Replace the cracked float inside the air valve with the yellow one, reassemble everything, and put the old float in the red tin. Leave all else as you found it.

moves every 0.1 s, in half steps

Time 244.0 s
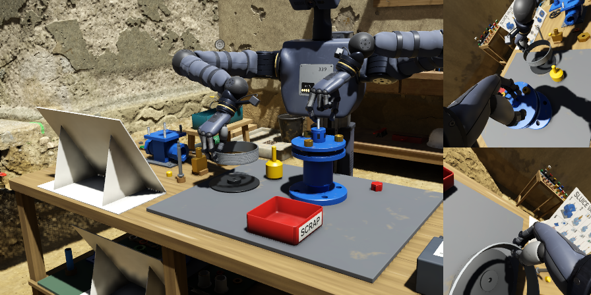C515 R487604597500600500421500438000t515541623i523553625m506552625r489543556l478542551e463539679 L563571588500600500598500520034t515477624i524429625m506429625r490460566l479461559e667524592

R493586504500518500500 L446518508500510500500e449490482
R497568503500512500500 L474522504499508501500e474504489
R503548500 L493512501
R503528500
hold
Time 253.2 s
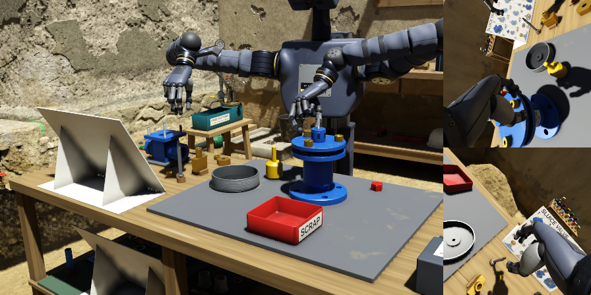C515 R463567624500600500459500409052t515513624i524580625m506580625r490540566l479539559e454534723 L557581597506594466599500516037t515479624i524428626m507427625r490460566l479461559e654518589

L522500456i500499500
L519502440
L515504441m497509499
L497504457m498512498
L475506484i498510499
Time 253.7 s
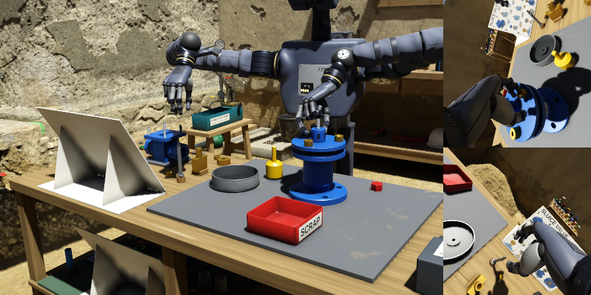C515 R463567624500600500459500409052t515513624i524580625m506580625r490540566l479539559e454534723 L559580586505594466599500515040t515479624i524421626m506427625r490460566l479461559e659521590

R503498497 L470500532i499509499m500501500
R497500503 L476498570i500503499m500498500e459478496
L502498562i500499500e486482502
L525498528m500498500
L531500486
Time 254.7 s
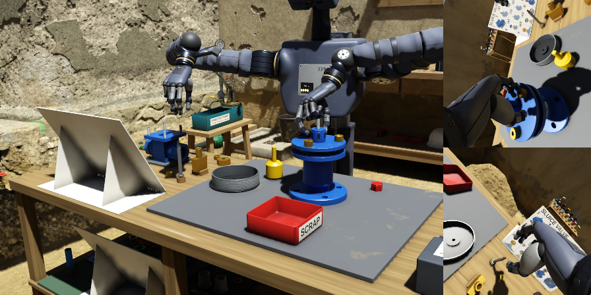C515 R463567624500600500459500409052t515513624i524580625m506580625r490540566l479539559e454534724 L560580586505594466599500515040t515479624i524422626m506427625r490460566l479461559e659521589

R504498499 L470500535i499508499m500500501e454482493
R497500503 L476498570i499503500m500498500e458476498
L501498561i500499500
L522498528
L531500486
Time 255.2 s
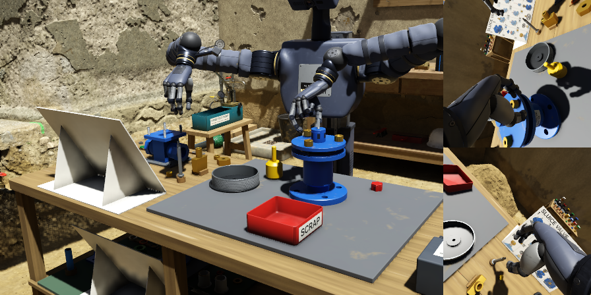C515 R463567624500600500459500409052t515513624i524580625m506580625r490540566l479539559e454534723 L557580597506594466599500516037t515479624i523428625m506427625r490460566l479461559e654517589

L525502456
L519502443
L515504441m498510499
L497504457m499512498
R507498496 L475504484i498510500
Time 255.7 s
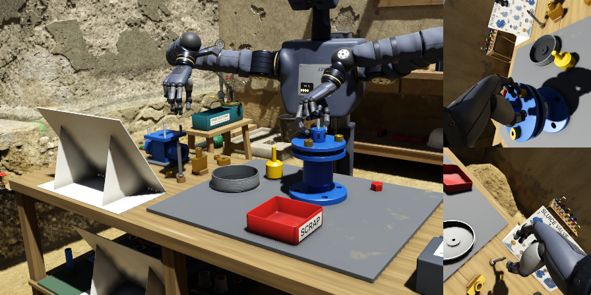C515 R463567624500600500459500409052t515513624i524580625m506580625r490540566l479539559e454534723 L559580586505594466599500515040t515479624i525421625m506427625r490460566l479461559e659521590

L470500532i498508500m500501500e454482493
L476498570i499503500m500498500e458476498
L502498562i500499500m500497501
L524498530
L531500486
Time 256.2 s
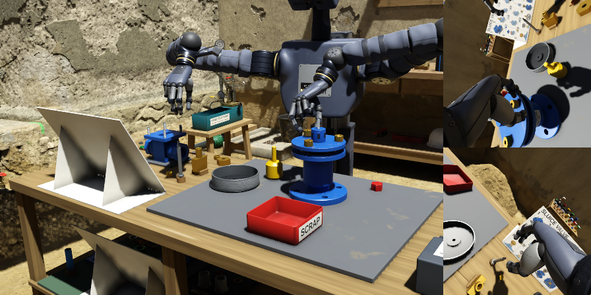C515 R463567624500600500459500409052t515513624i524580625m506580625r490540566l479539559e454534723 L557580597506594466599500516037t515479624i523427625m506427625r490460566l479461559e654517589

L524502455
L517502441
L515504441m498510498
L497504457m498512498
L474504483i498510499m499505499
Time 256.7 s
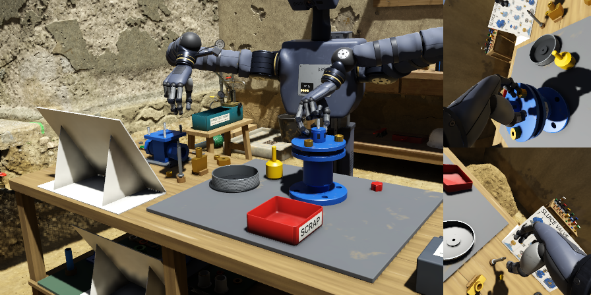C515 R463567624500600500459500409052t515513624i524580625m506580625r490540566l479539559e454534723 L560580586505594466599500515040t515479624i524422626m506427625r490460566l479461559e659521590

L469500514i499508499m500500501e459484494
L474498531i500502499m501498500
R496500504 L486498523i500499500
Lm500499500
L504500499
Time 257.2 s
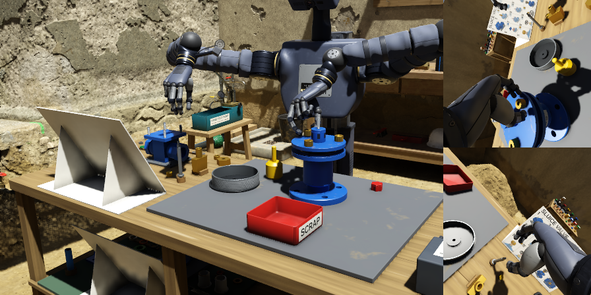C515 R463567624500600500459500409052t515513624i524580625m506580625r490540566l479539559e454534723 L554580590506594466599500516037t515479624i524427625m506427625r490460566l479461559e653518589

hold
hold
hold
L499500523
L505500541
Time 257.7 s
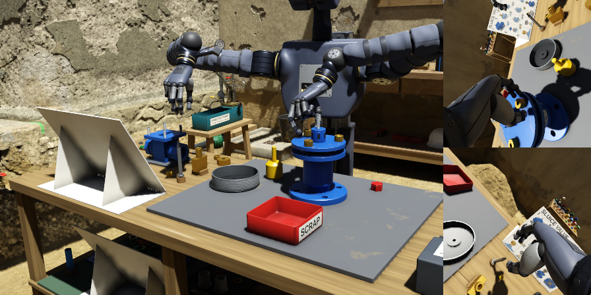C515 R464567624500600500459500409052t515513624i524580625m506580625r490540566l479539559e454534723 L555580591505594466599500516037t515479624i524427625m506427625r490460566l479461559e652518589

L516500536
L527500519
L526500487
L521500460
L519502443
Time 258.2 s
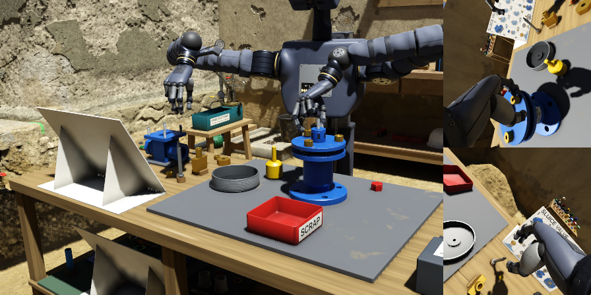C515 R463567624500600500459500409052t515513624i524580625m506580625r490540566l479539559e454534723 L559580594505594466599500515041t515479624i524427625m508419626r490460566l479461559e657519590

L518504439m498508498e527508506
L497504460m499510498e494496500
R506498497e501492499 L475504487i499510499m500503499
L468500515i499506499m500500501
R496500504 L473498530503500500500t500497500i500504500m500501500
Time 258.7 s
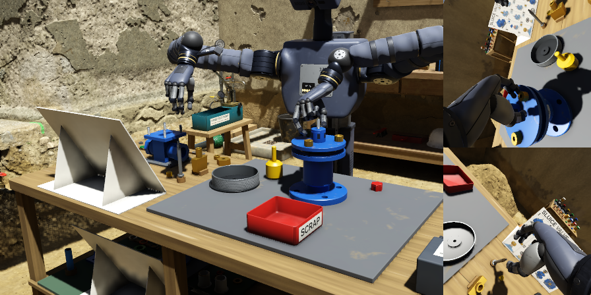C515 R464567623500600500459500409052t515513624i524580625m506580625r490540566l479539559e454533723 L557580586505594466599500516037t515479624i524428625m506428625r490460566l479461559e655519589

L486500520518500502500t500498500i500500501
L499498501535500506500t500492499i500502500m500504499r500500498l500500499
L505498488545500508500t500499500i500501500m500501500r499500500l500500501
L505498488544500507500t500494499i500504499m500503499r500500498l500500499
L500498494527500506500t500496501i500506501m500506501r500500501l500500501
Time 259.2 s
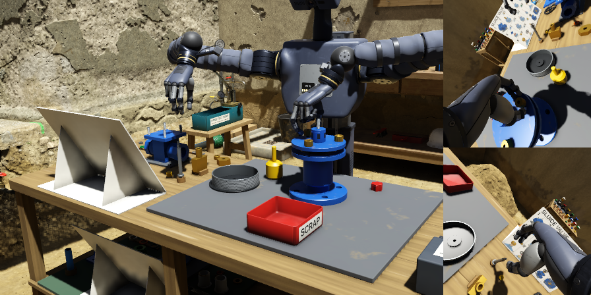C515 R464567623500600500459500409052t515513624i524580625m506580625r490540566l479539559e454533724 L555580589501600496599500516029t515475624i523431625m506430625r490460565l479461559e658523588

Lt500498501i500503501m500502501
Lt500496500i500502500m500502500r500499500l501500500
Lt501487497i499506498m500505498r500500497l500500497
Lt501483495i499508497m500508497l501500497
Li499506498r500500497
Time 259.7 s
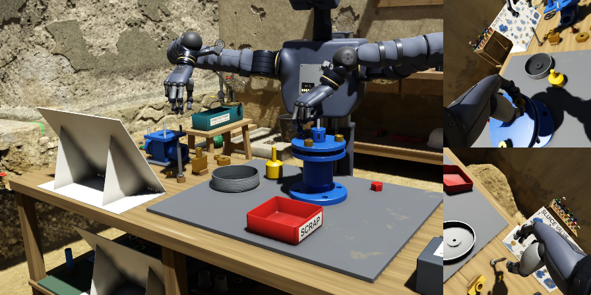C515 R464567624500600500459500409052t515513624i524580625m506580625r490540566l479539559e454533724 L555580589500600500599500516017t516469624i523437625m506437624r490460563l479461557e659525588

Lt501485495i500506498m500507498r500500497l501499498
L497498500500494500500l500500498
L497498500500468500500m500506498r500500497l500500498
L497498500500438500500i499505499r500500497l500500498
L497498500500436500500l500499498e476486497
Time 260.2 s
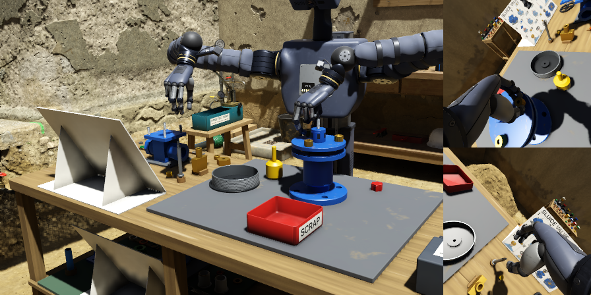C515 R464567624500600500459500409052t515513624i524580625m506580625r490540566l479539559e454533724 L555580589500600501592500538016t516468624i524438624m506437624r490460560l479460554e657522589

L497498500499462501500
Lr500499498l500499498
hold
hold
L497484500r499499499l500499499
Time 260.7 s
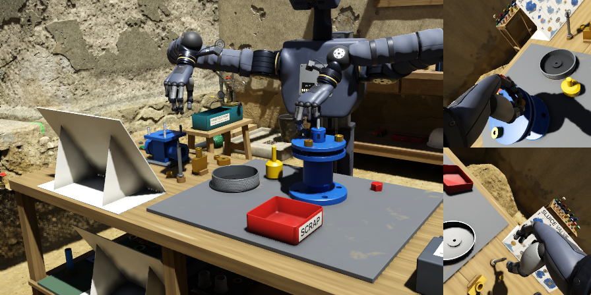C515 R464567624500600500459500409052t515513624i524580625m506580625r490540566l479539559e454533724 L555580589499600500585500553016t516468624i523438625m506437624r490459557l478459552e655521588

L499466499
L510442493499496499500
L526426487500490500500t501486496m500507497r500498499
L550432474500486500500
L570452461501484499500
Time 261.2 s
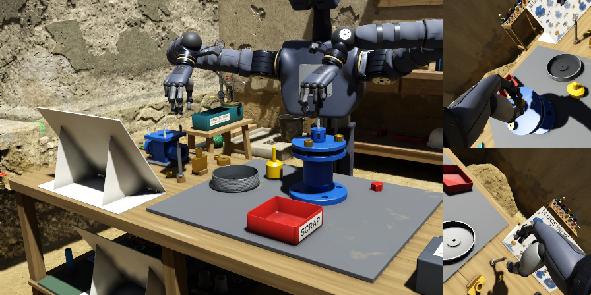C515 R463567624500600500459500409052t515513624i524580625m506580625r490540566l479539559e454533724 L560565586500600500581501558016t516468624i524438625m506437624r490457556l478458551e661518592

L582476454501484499500e572514527
L586496452500482500500e575524530
L583522455500482500500e568536528
L573546459500480500500
L557568468499480499500
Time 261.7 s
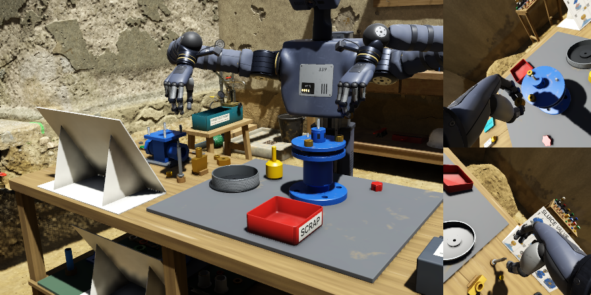C515 R464567624500600500459500409052t515513624i524580625m506580625r490540566l479539559e454533724 L582567573499600500570500572016t516468624i524438625m507437624r490457556l478458551e680526599

L542586475499480499500
L528594483500480500500
L516598491500480500500
L507600496500482500500e491520490
L503602500500482500500
